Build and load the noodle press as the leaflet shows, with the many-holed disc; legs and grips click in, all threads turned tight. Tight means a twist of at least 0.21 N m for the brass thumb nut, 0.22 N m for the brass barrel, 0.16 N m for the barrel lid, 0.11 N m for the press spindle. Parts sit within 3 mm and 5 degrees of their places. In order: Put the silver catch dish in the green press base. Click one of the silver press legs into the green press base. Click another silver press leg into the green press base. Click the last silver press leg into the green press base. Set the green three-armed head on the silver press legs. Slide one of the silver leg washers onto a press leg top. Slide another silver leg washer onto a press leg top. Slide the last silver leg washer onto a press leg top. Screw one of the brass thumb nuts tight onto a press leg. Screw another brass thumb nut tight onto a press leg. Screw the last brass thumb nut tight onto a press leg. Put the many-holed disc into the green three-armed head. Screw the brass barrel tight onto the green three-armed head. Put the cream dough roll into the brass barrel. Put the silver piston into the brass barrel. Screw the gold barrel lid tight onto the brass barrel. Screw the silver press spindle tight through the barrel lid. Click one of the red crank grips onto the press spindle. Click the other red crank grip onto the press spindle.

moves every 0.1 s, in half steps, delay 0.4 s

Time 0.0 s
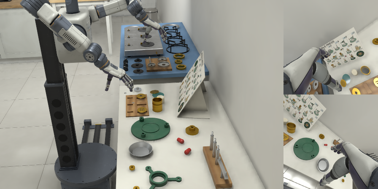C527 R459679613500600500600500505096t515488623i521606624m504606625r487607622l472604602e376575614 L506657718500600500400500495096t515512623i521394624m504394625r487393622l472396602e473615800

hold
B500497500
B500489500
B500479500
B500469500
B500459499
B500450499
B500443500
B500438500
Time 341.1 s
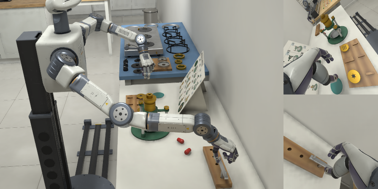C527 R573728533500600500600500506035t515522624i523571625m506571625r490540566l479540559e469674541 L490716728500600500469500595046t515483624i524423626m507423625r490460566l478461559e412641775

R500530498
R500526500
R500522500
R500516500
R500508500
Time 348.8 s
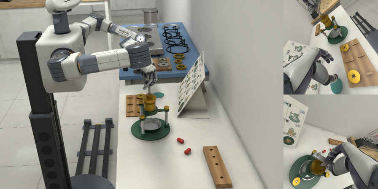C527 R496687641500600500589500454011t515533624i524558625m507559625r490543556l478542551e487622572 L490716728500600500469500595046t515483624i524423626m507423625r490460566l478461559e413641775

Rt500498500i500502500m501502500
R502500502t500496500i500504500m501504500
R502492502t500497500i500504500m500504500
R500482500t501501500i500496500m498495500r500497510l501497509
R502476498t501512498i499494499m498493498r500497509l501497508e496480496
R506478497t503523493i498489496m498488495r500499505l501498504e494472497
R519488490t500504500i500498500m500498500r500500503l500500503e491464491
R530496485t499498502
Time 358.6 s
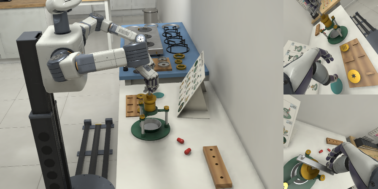C527 R499691631500600500589500454002t515539624i524556626m506556625r490540566l479539560e485618564 L490716728500600500469500595046t515483624i524423626m507423625r490460566l478461560e413641775

R498504502
R500504504498498502500
R503494506t497492501
R504480504
R502460504t500494500
R500446502500498500500t501492500i500505500m500505501
R504432498500492500500t503488499i500516500m500517501
R515432490500486500500t503491499m500516500e481460468
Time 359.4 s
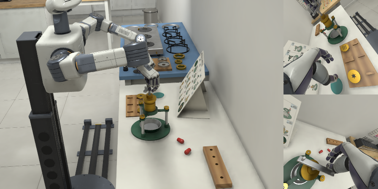C527 R500690631499600499589500454005t512536625i524556626m506556625r490540566l479539560e485617564 L490716728500600500469500595046t515483624i524423626m507423625r490460566l478461560e413641775

R541478472500474500500
R565534459502464500500
R569582453502456500500
R565606457500450500500e487562430
R557616460500446500500e483562434
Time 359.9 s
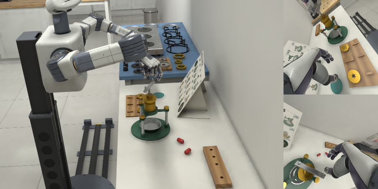C527 R501675631500600499591500459031t514522625i524568626m506569626r490540566l479539560e482610560 L490716728500600500469500595046t515483624i524423626m507423625r490460566l478461560e413641775

R554618463502442500500e482564444
R552618465502442498500e483564454
R552622463502444498500e487562468
R548622465502448498500e495556485
R546620467500452498500e504550504
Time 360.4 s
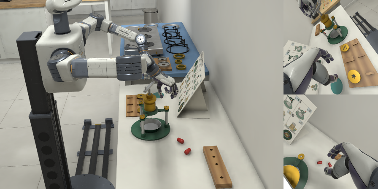C527 R519698619499600499600501505037t515521624i524572626m506572625r490540566l479539560e478622541 L490716728500600500469500595046t515483624i524423626m507423625r490460566l478461560e413641775

R535612473500462500500e512544521
R524600482502472500500e513540528
R513584491502482498500
R504568496500490498500
R498540498
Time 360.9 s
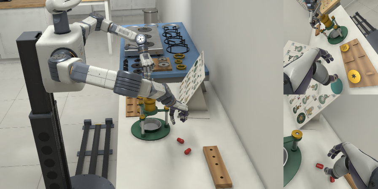C527 R533730610499600499586501551037t515521624i524572626m506572625r490540566l479539560e477636536 L490716728500600500469500595046t515483624i524423626m507423625r490460566l478461560e413641775

hold
R500500500
hold
R500504500
R502512500502502500500
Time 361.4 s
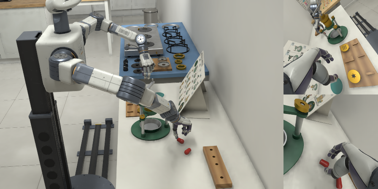C527 R535747608500600499579501561037t515521624i524572626m506572625r490540566l479539560e479646542 L490716728500600500469500595046t515483624i524423626m507423625r490460566l478461559e413640775

R504522500502504500500
R504522500
R502518500
R500520500
R500524500
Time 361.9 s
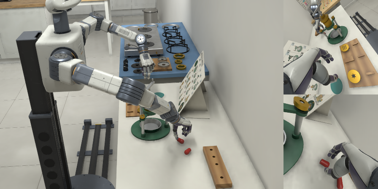C527 R535748608500600500580500561037t515521624i524572626m506572625r490540566l479539560e478648541 L490716728500600500469500595046t515483624i524423626m507423625r490460566l478461560e413640775

R500520500
R500514500
hold
hold
hold
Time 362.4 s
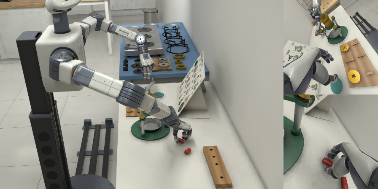C527 R535754609500600500580500560037t515521624i524572626m506572625r490540566l479539560e478653543 L490716728500600500469500595046t515483624i524423626m507423625r490460566l478461560e413640775

Rt500506500i500494500m500495500
hold
Rt500506500i500494500m500495500
Rt500505500i500494500m500495500
Rt500504500i500494500m500495500
Rt500504500i500494500m500495500
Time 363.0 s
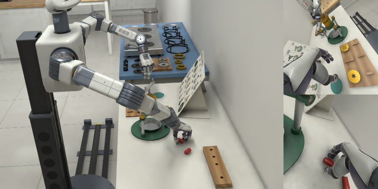C527 R535755609500600500580500560036t515521624i524572626m506572625r490540566l479539560e478654543 L490716728500600500469500595046t515483624i524423626m507423625r490460566l478461559e413640775

Rt500501500i500498500m500499500
Rt501506498i499498499m500499499r500500499l500500499
Rt501510497i499496498m500497498r500500497l501500497
hold
Ri499494499m500495499r500500497
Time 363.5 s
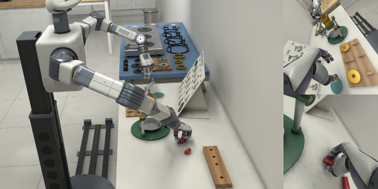C527 R535755609500600500580500560020t515528625i524562626m506564626r490540566l479539560e478654543 L490716728500600500469500595046t515483624i524423626m507423625r490460566l478461560e413640775

Rr500500497l501500497
hold
Ri499495498r500500497
Rt501509498r500500497l500500498
R500496500
